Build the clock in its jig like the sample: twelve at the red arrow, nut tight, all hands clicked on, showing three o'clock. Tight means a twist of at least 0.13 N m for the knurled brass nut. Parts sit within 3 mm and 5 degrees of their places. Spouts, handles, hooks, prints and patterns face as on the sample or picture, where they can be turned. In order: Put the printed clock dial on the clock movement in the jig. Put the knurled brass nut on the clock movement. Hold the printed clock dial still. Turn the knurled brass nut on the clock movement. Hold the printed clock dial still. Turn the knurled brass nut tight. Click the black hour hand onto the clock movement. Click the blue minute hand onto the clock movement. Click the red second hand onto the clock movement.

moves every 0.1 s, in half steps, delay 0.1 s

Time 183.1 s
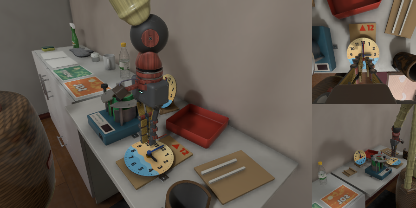C529 R496588360501600500565499424009e434435355

hold
hold
R497498503
hold
hold
hold
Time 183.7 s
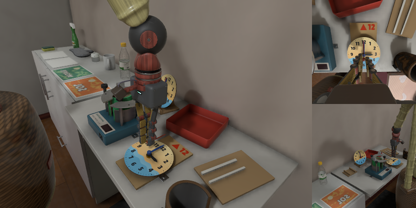C529 R496589360501600500565499424009e434435355

R500510500
R501522502
R501528502
R501526502500500500500
R498520501
R496516501
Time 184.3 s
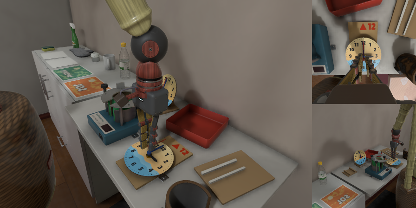C529 R497594360500600500565500424009e438438355

R496510501
R498508501
hold
R498500501
hold
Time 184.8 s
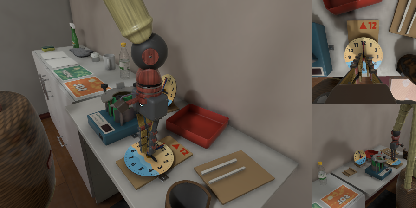C529 R496597360500600500565500424009e440440355

hold
R496506501
R496512501
R496518501
R496524501
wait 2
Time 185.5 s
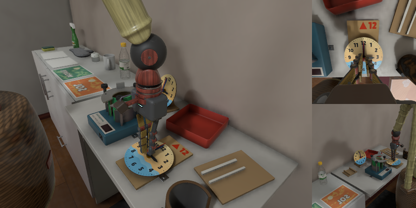C529 R496598360501600500565500424009e440441355

R497510500
R498500501498500501511
R498498501
hold
hold
